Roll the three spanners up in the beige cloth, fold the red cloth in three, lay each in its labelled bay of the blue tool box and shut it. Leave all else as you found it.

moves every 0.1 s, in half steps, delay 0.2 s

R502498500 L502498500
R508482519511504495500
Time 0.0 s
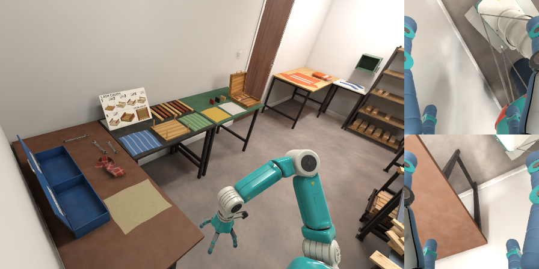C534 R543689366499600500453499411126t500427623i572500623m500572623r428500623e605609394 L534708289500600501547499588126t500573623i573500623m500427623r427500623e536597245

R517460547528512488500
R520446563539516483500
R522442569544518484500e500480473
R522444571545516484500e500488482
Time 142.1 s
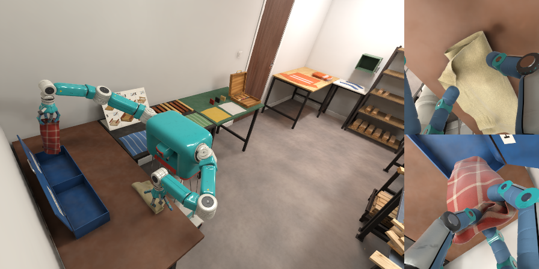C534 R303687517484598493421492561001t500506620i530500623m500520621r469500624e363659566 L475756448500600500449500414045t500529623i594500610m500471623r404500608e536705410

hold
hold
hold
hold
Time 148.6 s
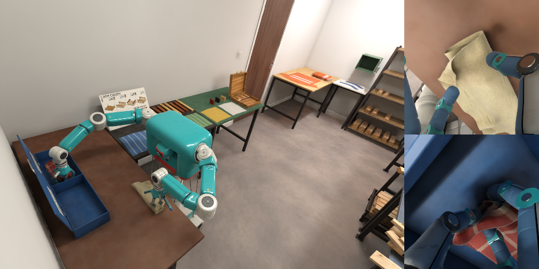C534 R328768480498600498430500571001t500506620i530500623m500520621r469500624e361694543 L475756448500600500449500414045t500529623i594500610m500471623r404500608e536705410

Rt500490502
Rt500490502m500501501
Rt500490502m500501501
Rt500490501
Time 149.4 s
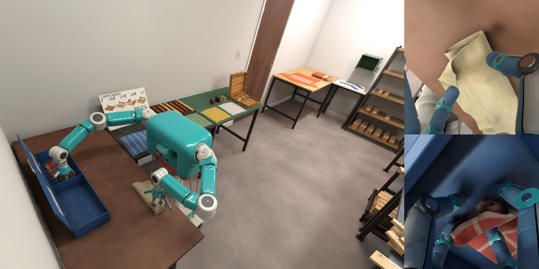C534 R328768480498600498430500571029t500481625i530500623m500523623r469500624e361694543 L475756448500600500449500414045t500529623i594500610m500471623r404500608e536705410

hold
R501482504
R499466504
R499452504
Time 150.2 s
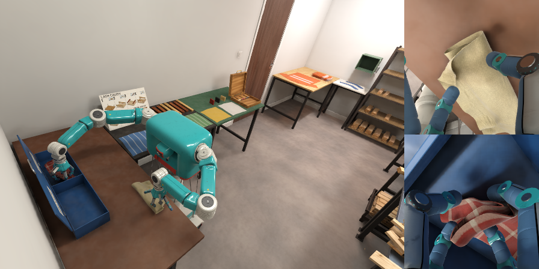C534 R328759481498600498430500571033t500477623i530500623m500524623r469500624e361688545 L474756448500600500449500414045t500529623i594500610m500471623r404500608e536705410

R517428492
R527426486
R536424479
R545424473
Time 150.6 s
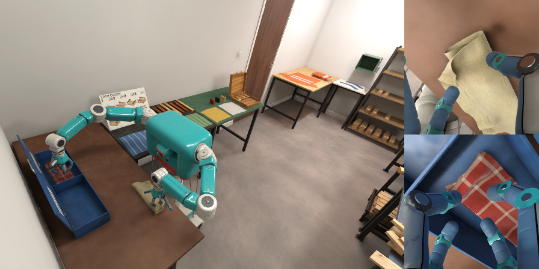C534 R330742480498600498430500571033t500477623i530500623m500524623r469500623e362678546 L474756448500600500449500414045t500529623i594500610m500471623r404500608e536705410

R547428473
R529454483
R509484496
hold
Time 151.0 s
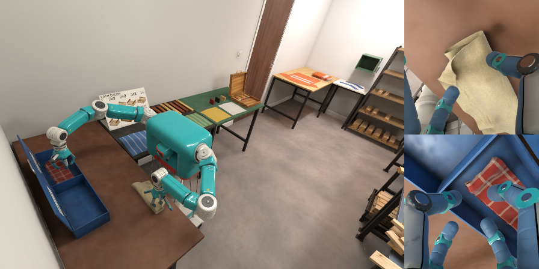C534 R339728475498600498430500571033t500477623i530500623m500524623r469500623e365672544 L475756448500600500449500414045t500529623i594500610m500471623r404500608e536705410

hold
R544502515500522500500t500495500i527500503m500504500r474500502 Lt500504500m500496500
R587508532502544500500t500487500i560500490m500512500r440500490 Lt500513500m500488500
R605510538502554498500t500482500i556500488m500518500r444500488 Lm500488500
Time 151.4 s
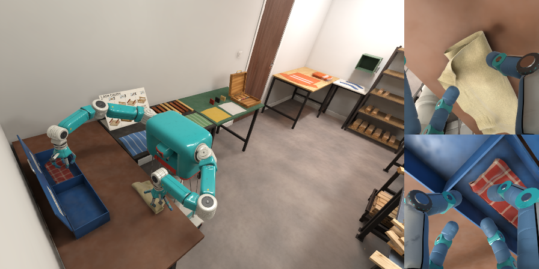C534 R340726474498600498430500571033t500477623i530500623m500524623r469500623e365671543 L474756448500600500449500414045t500529623i594500610m500471623r404500608e536705410

R604512534502554498500i536500486r465500486e501466533
R605516528502556498500r486500491e506468519
R603516522502558498500i509500493r493500494e510474506
R604520517500560498500r493500494e515476493
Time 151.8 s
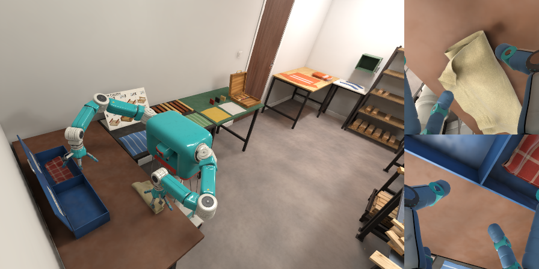C534 R360729481499600499460500592064t500461623i587500616m500538624r413500616e364664552 L475756449500600500449500414068t500541623i594500610m500460623r404500608e536705410

R605524513500562500500
R607524509500562500500i502500498
R606524507500564500500r499500499
R604524505500564500500
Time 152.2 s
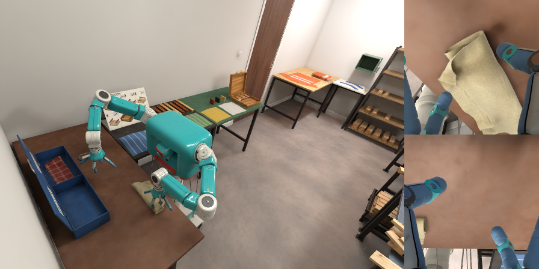C534 R383734484500600500503500600070t500458623i595500609m500542623r405500609e367658552 L475756448500600500449500414070t500542623i594500610m500459623r404500608e536705410

R604526505500562500500
R606526507500562500500
R606524507498564500500e562476441
R604524505498564500500e573474440
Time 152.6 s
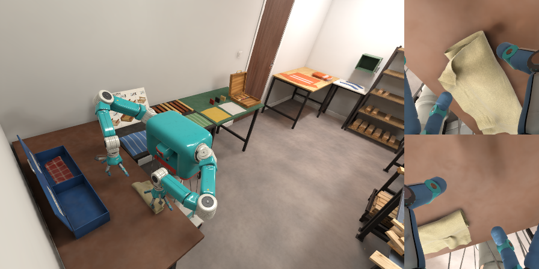C534 R406741486500600500548500588070t500458623i596500608m500542623r404500608e375654542 L475756448500600500449500414070t500542623i594500610m500459623r404500608e536705410

R600526506500562500500
R583532506500552500500 L501506504
R560540503500538500500 L499512504
R533546501500520500500 L499508504
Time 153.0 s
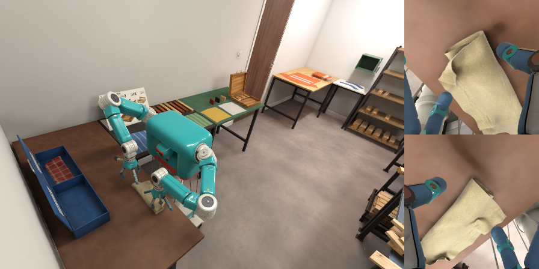C534 R429747487500600500582500557070t500458623i596500608m500542623r404500608e390649529 L475756448500600500449500414070t500542623i594500610m500459623r404500608e536705410

R513548501
R502530502
R500508502
hold
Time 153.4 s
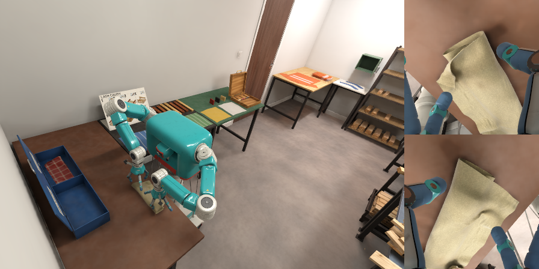C534 R437757487500600501591500541070t500458623i596500608m500542623r404500608e399652521 L474758449500600500449500414070t500542623i594500610m500459623r404500608e535707410

hold
R500514500 L500514502500498500500
R500532500 L500532502
R500538500 L502538502
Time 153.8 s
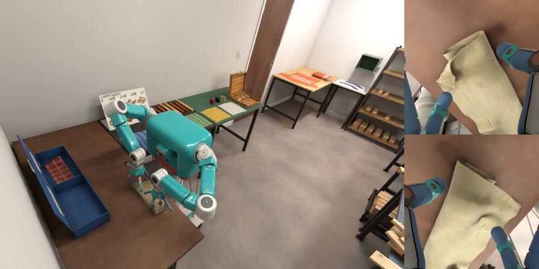C534 R437760487500600501591500541070t500458623i596500608m500542623r404500608e399654519 L474760449500600500450500413070t500542623i594500610m500459623r404500608e535707411

R500532498 L502534500
R500526500498498500500 L500528502
R500522502 L500522502
R500520502 L500518502
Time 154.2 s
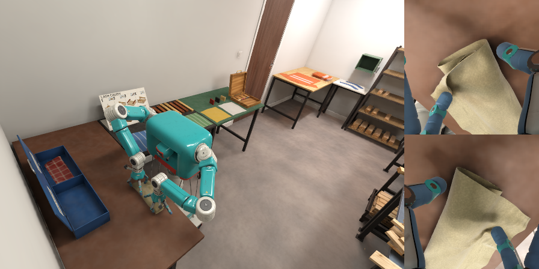C534 R437767487500600501591500541070t500458623i596500608m500542623r404500608e400658516 L474767449500600500450500413070t500542623i594500610m500459623r404500608e536711411

R500516500 L500514502
L500508502
R500500502
L502500500500498500500
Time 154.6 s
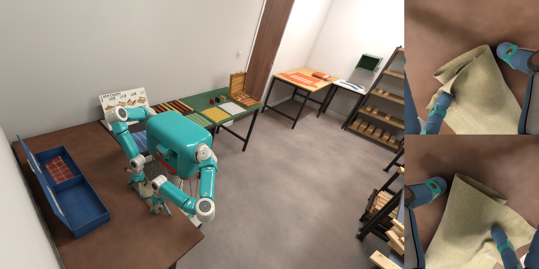C534 R437771487500600500591500542070t500458623i596500608m500542623r404500608e401660514 L474771449500600500450500413070t500542623i594500610m500459623r404500608e536714412

hold
hold
Rt500504500m500496500 Lt500496500i502500498m500504501
Rt500505500m500495500 Lt500495500m500505500
Rt500505500 Lt500495500
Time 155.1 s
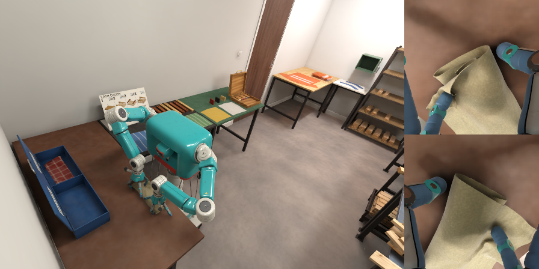C534 R437771487501600500591499542069t500459623i596500608m500541623r404500608e401660514 L474771449500600500451500413069t500541623i594500610m500459623r404500608e536714412

Rt500505500m500495500 Lt500495500m500505500
Rt500505500 L500500500t500495500m500505500
Rt500504500m500496500 Lt500495500
Rt500505500m500496500 Lt500495500m500504501
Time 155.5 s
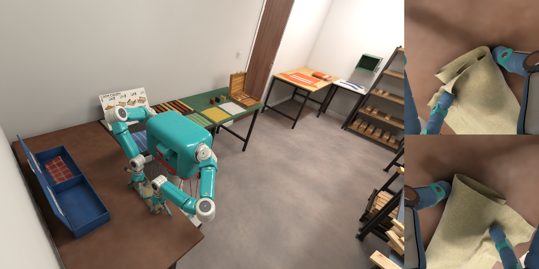C534 R437771487501600500591499542058t500466623i596500608m500537623r404500608e401661514 L474771449500600501451501413058t500534623i594500611m500463623r404500608e536714412

Rt500504500m500496500 Lt500495500m500504501
Rt500504500 Lt500495500m500504500
Rt500504500m500496500 Lt500495500m500505500
Rt500504500m500496501 Lt500495500m500505500
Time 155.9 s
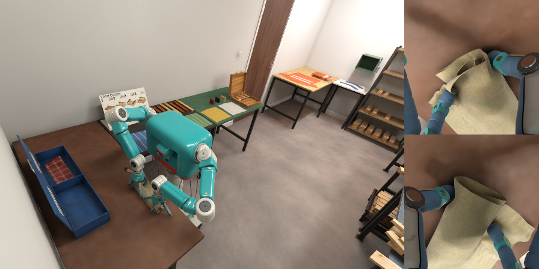C534 R437771487501600500591499542050t500471623i596500608m500534622r404500608e401661514 L474771449500600501451501413050t500528623i594500611m500465623r404500608e536714412

Rt500504500 Lt500495500
Rt500504500m500496500 Lt500495500m500504500
Rt500504500m500496500 Lt500495500m500504500
Rt500504500m500496500 Lt500495500m500504500
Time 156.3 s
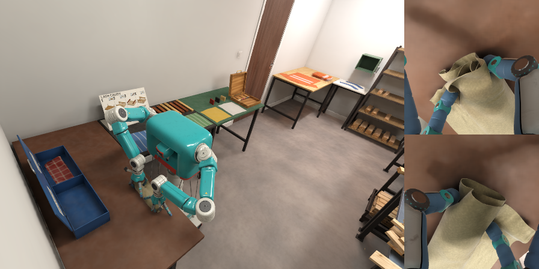C534 R437771487501600500591499542043t500475623i596500608m500531623r404500608e401660514 L474771449500600500451500413041t500523623i594500611m500469623r404500608e536714412

Rt500504500m500496500 Lt500495500m500504501
Rt500504500m500496500 Lt500495500m500504501
Rt500504500 Lt500495500m500504501
Rt500504500m500497501 Lt500494500m500505500
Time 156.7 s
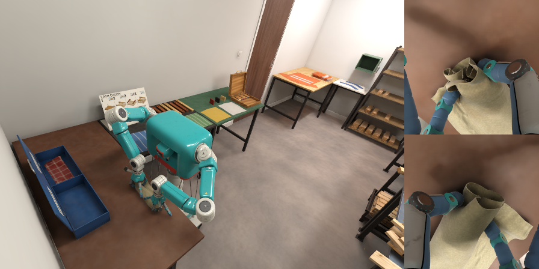C534 R437771487500600500591500542032t500481623i596500608m500526622r404500608e401660514 L474771449500600500451500413031t500516623i594500611m500472623r404500608e536714412

Rt500505500m500497501 Lt500494500m500506500
Rt500505500m500496500 Lt500494500
Rt500505500m500496500 Lt500494500m500505500
Rt500505500m500495500 Lt500494499m500505500
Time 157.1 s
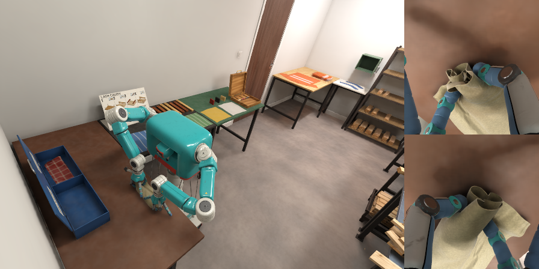C534 R437771487500600500591500542024t500486623i596500608m500524623r404500608e401660514 L474771449500600500451500413020t500510624i594500611m500476623r404500608e536714412

Rt500505500 Lt500493499m500505500
Rt500505500m500495500 Lt500494499m500506500
Rt500505500m500495500 Lt500494500m500501500
Rt500505500m500495500 Lt500494496m500510496r501500501
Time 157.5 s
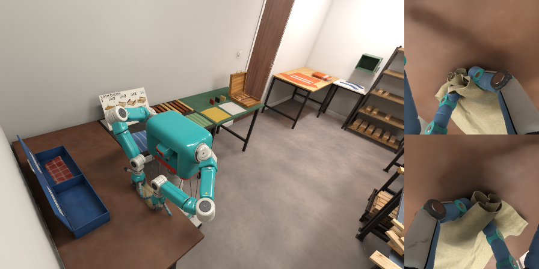C534 R437771487500600500591500542017t500491623i596500608m500521623r404500608e401660514 L474771449500600500451500413012t500504624i594500611m500479623r404500608e536714412

Rt500506500m500499500 Lt500483488i499500500m500525487r503500503
Rt500507499 Lt500476479i497500502m500536475r505500504
Rm500497499 Lt500476479i495500504m500536473r505500504
Rt500512492i498500502m500481491r502500502 Li496500503m500535474r505500504
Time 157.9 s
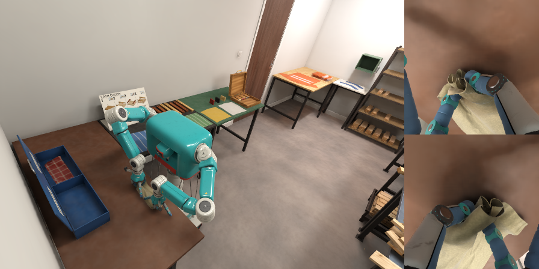C534 R437771487500600500591500542012t500495625i596500608m500520624r404500608e401660514 L474771449500600500451500413003t500499622i592500612m500483622r405500610e536714412

Rt500520483i495500504m500468480r504500504 Li497500502r505500504
Rt500525477i495500504m500462471r505500504 Lm500534475r506500504
Rt500522480i495500504m500465473r505500504 Lr506500504
Rt500521482i495500504r505500504 Li501500499r506500504
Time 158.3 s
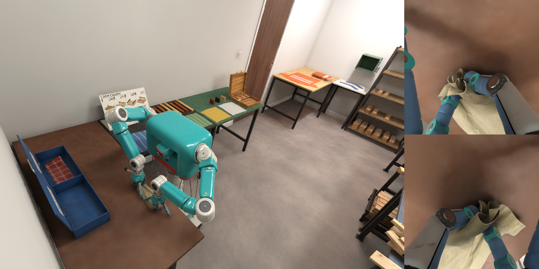C534 R437771487500600500591500542001t500501621i593500611m500516622r406500610e401660514 L474771449500600500451500413002t500499621i585500618m500483622r411500614e536714412

Ri495500504r505500504 Lr506500503
Ri494500504r506500504 Lr506500503
Ri494500504r506500504 L502498500i503500498r506500503
R500498502i494500504r505500503 L502496500r506500503
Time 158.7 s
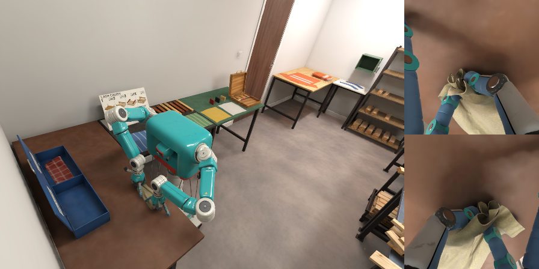C534 R437771487500600500591500542001t500502621i587500616m500516622r413500616e402660514 L474771449500600500451500413002t500499621i581500620m500483622r416500618e536714412

R500492500i494500503r505500503 L500490502
R502484500 L498484502r506500503
R502474500r503500502 L498476502
R504466499i496500502m500466474r502500501 L498468502r504500502
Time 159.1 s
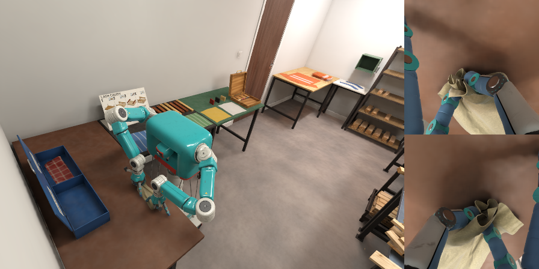C534 R437770487500600500591500542000t500502621i580500620m500516622r418500619e401660514 L474770449500600500451500413002t500499621i582500620m500483622r420500619e536714412

R502460500 L498458502
R504454499 L499452504
R504446499r501500500 L499448504r502500501
R504446499 L501448504
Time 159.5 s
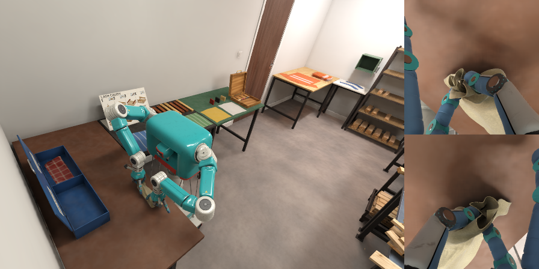C534 R438763487500600500591500542000t500502621i576500622m500515621r421500621e400656517 L474763449500600500451500413002t500499621i582500620m500484622r423500621e535711411

R502466500r502500501 L501466504
R502486500r503500501 L500486502
hold
hold
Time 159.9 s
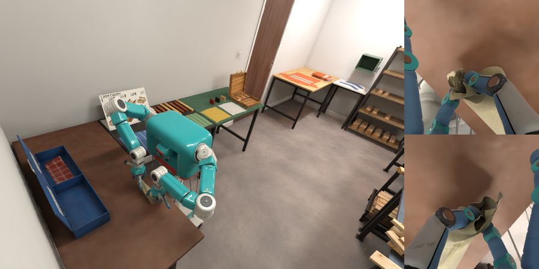C534 R438755487500600500591500542000t500501621i576500622m500515621r422500621e399651521 L474755450500600500451500413002t500499622i582500619m500484621r424500622e534705410

hold
hold
hold
hold
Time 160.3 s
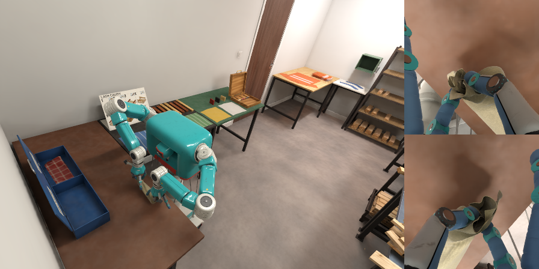C534 R438755486500600500591500542000t500501621i576500622m500515621r425500622e399651521 L474755450500600500451500413002t500499622i582500619m500484621r425500622e534705410

hold
hold
hold
hold
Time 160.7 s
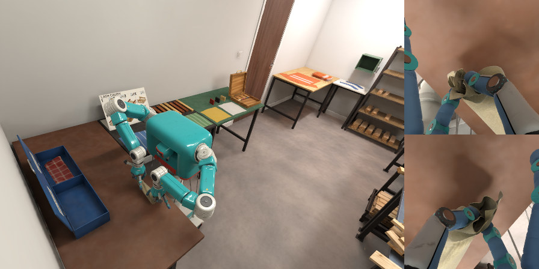C534 R438755486500600500591500542000t500501621i576500622m500515621r425500622e399651521 L474755450500600500451500413002t500499621i582500619m500484621r425500622e534705410

hold
hold
hold
hold
hold
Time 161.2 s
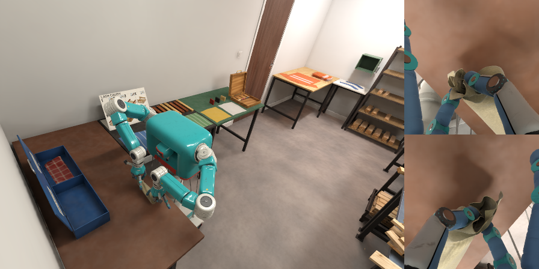C534 R438755486500600500591500542000t500501621i576500622m500515621r425500622e399651521 L474755450500600500451500413002t500499621i582500619m500484621r425500622e534705410

hold
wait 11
R475474491 L474474494
R449450483 L445450486
R436442480 L432442482
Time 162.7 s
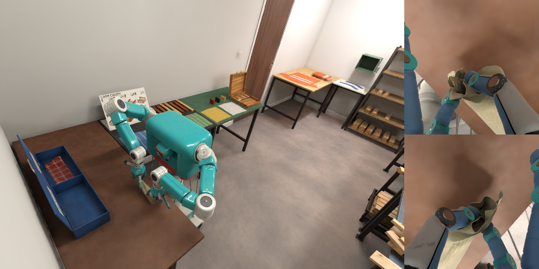C534 R438755486500600500591500542000t500501621i576500622m500515621r425500622e399651521 L474755450500600500451500413002t500499621i583500619m500484621r425500622e534705410

R440444479 L434444482
R442444478 L436444482
R438446479 L435446484
R434454478500502500500 L431454483498498502500
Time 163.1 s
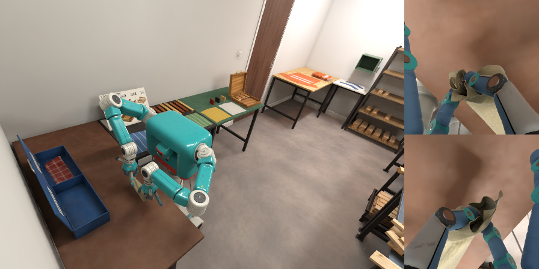C534 R425744482500600500591500542000t500501621i576500622m500515621r425500622e390649529 L461744446500600500451500413002t500499622i583500619m500484621r425500622e523700411

R431462477497506503500 L428464481497494503500
R427472476492512508500 L422472481492488508500
R423480476488516511500 L418480484489480513500
R421488477486520511500 L414488483489476515500
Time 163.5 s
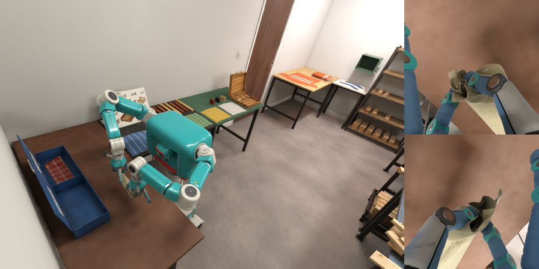C534 R410735477499600499592501540000t500501621i576500622m500515621r425500622e383649536 L445735441499600500453499412002t500499622i583500619m500484621r425500622e511695414

R418492473484520512500t500522481 L410494481489476517500
R416496474484520512500 L408498482490476519500
R416496474484520512500 L408498484490476519500
R416496474484520510500 L408496484490478519500
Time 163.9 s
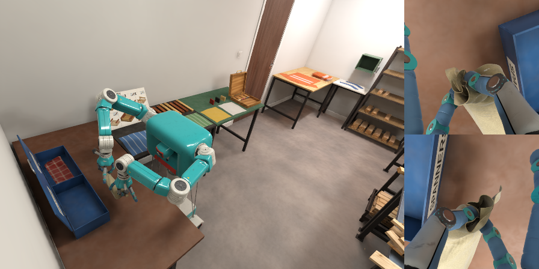C534 R392733472491599491596512527000t500501621i576500622m500515621r425500622e380649540 L427732436491599491468489406002t500499622i583500619m500484621r425500622e499692419

R416496474482520510500 L406496482490478519500
R416498472482520510500e494510499 L406498482490478521500
R422500473482518510500 L413500485492478520500
R436508471485514507500 L427508484493484516500
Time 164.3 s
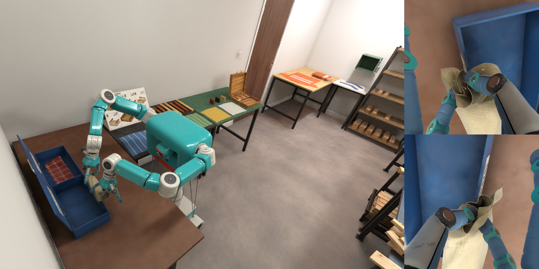C534 R372733466481596482597521510000t500501621i576500622m500514621r425500622e376652542 L407732431481597482487479403002t500499622i583500619m500484621r425500622e486692428

R449516473489510505500 L441518483494490512500
R465526471 L455528482
R477532472 L467532481
R492522481 L481522490
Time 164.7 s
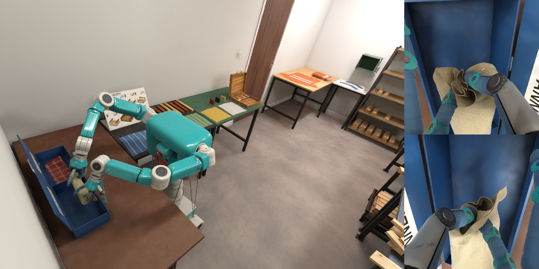C534 R356735460474593475596526497000t500501621i576500622m500514621r425500622e375656540 L390735426475593474502474404002t500499622i583500619m500484621r425500622e476693438

L494506501500500502500
L499496506
hold
hold
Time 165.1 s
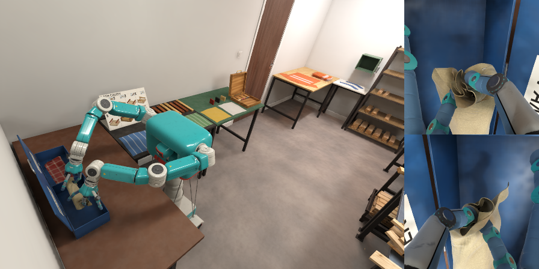C534 R352740457473593475596527496000t500501621i576500622m500514621r425500622e374661537 L386740423474593474503474404002t500499622i583500619m500484621r425500622e472695443

hold
hold
hold
hold
hold
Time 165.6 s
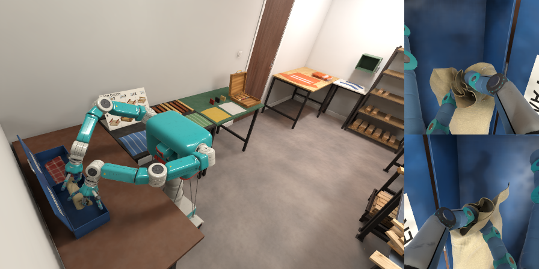C534 R352740457473593475596527496000t500501621i576500622m500514621r425500622e374661537 L386740423474593474503474404002t500499622i583500619m500484621r425500622e472695443

R509518496 L501520504
R509542496 L501542504
R507552496 L499552504
R507550496 L499550506
R508548498 L500550508e501524504
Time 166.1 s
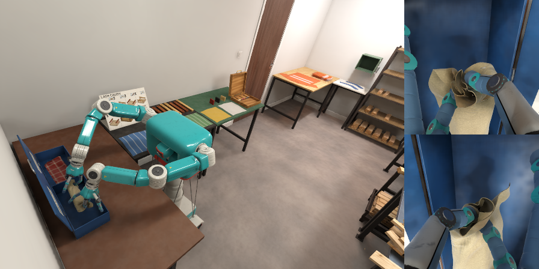C534 R352747457473593475596527496000t500501621i576500622m500514621r425500622e374663536 L386746423474593474503474404002t500499622i583500619m500484621r425500622e472698443

R508546498 L499548506e499522506
R508544498 L499546504
R507540496 L499540506
R507532496 L501532506
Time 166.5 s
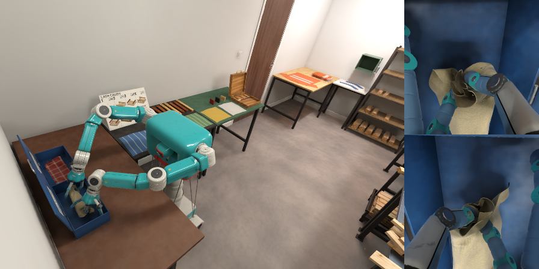C534 R352758457473593475596527496000t500501621i576500622m500514621r425500622e373669533 L386757423474593474503473404002t500499622i583500619m500484621r425500622e472703443

R507522496 L501524506
R510510498 L499512506
R508500498
hold
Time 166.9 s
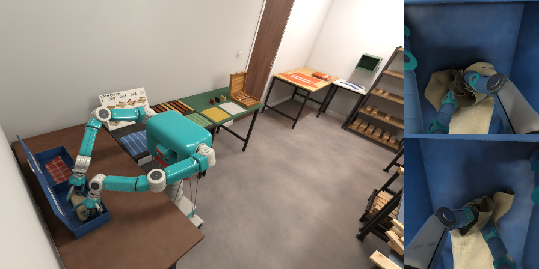C534 R352764457473593475596527496000t500501621i576500622m500514621r425500622e373674531 L386764423474593474503473404002t500499622i583500619m500484621r425500622e472707445

R507496496
hold
Rt500522481m500468475 L499498504t500477480i502500498
Rt500512489i505500497m500475484r495500498 Lt500487488i504500497m500525484r495500498
R509494496t500493498i512500493m500492496r488500494 L497496507t500507498i506500496m500508496r488500494
Rt500481501i515500491m500507501r484500491 L498494509t500520501i511500492m500494501r483500489
